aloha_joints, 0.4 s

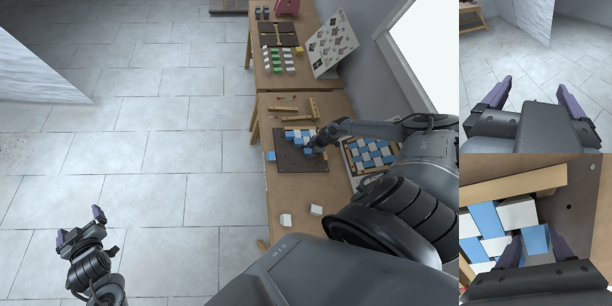R joints -10 78 -44 74 -35 1 24, 201 -639 49, 0 0 -100, -82 58 0, 58. L joints -21 25 5 130 10 -50 13, 485 392 356, 86 25 -44, 20 -97 -17, 94. Torso joints 578. Base. Head -36 69. Camera 205 -33 926, 29 -21 -93, -59 -81 0
[-0.374, 0.429, 0.086, 2.269, 0.174, -0.881, 0.219, 1.00, -0.170, 1.358, -0.763, 1.296, -0.617, 0.015, 0.420, 0.62, 0.578, 0.000, 0.000, 0.000, -0.632, 1.200]

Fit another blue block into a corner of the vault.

[-0.374, 0.429, 0.086, 2.269, 0.174, -0.881, 0.219, 1.00, -0.176, 1.362, -0.763, 1.303, -0.607, 0.012, 0.424, 0.66, 0.578, 0.000, 0.000, 0.000, -0.632, 1.200]
